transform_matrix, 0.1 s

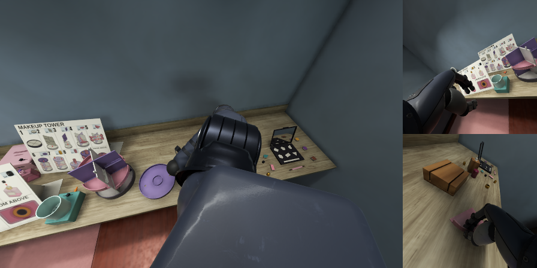R 191 -392 21, 8 -16 -98, -90 -44 0, 1, tips 15 37 124, 24 52 125, 6 54 125, -10 40 65, -21 39 59. L 510 200 361, 37 -21 -90, -78 46 -43, 22, tips 15 -29 124, 24 -65 125, 6 -65 125, -10 -41 66, -21 -39 60. Base. Head -73 50. Camera 72 -74 760, 18 -62 -76, -96 -29 0
right matrix: 0.437 -0.896 0.079 0.191 -0.882 -0.444 -0.159 -0.392 0.177 -0.001 -0.984 0.021; gripper: 0.001; thumb: 0.015 0.037 0.124; index: 0.024 0.052 0.125; middle: 0.006 0.054 0.125; ring: -0.010 0.040 0.065; little: -0.021 0.039 0.059
left matrix: -0.502 -0.782 0.370 0.510 -0.865 0.455 -0.212 0.200 -0.002 -0.426 -0.905 0.361; gripper: 0.022; thumb: 0.015 -0.029 0.124; index: 0.024 -0.065 0.125; middle: 0.006 -0.065 0.125; ring: -0.010 -0.041 0.066; little: -0.021 -0.039 0.060
base: 0.000 0.000 0.000
head: -1.282 0.866

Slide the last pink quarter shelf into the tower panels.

right matrix: 0.438 -0.896 0.071 0.191 -0.881 -0.444 -0.161 -0.392 0.176 0.008 -0.984 0.023; gripper: 0.000; thumb: 0.017 0.054 0.117; index: 0.022 0.043 0.121; middle: 0.005 0.047 0.122; ring: -0.010 0.040 0.063; little: -0.020 0.039 0.056
left thumb: 0.015 -0.028 0.124; little: -0.021 -0.039 0.059
